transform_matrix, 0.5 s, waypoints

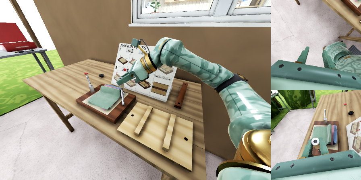R 549 -191 176, 56 59 -58, 73 -69 0, 23. L 449 190 210, 17 0 -99, -63 -77 -11, 45. Base. Head -34 36. Camera 236 -50 367, 67 -46 -58, -57 -82 0
right matrix: 0.398 0.727 0.560 0.549 0.419 -0.687 0.594 -0.191 0.816 -0.001 -0.578 0.176; gripper: 0.023
left matrix: 0.759 -0.630 0.168 0.449 -0.639 -0.769 0.001 0.190 0.129 -0.108 -0.986 0.210; gripper: 0.045
base: 0.000 0.000 0.000
head: -0.602 0.621

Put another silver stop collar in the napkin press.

right matrix: 0.397 0.727 0.560 0.550 0.419 -0.687 0.594 -0.191 0.816 -0.001 -0.577 0.163; gripper: 0.000
head: -0.601 0.621
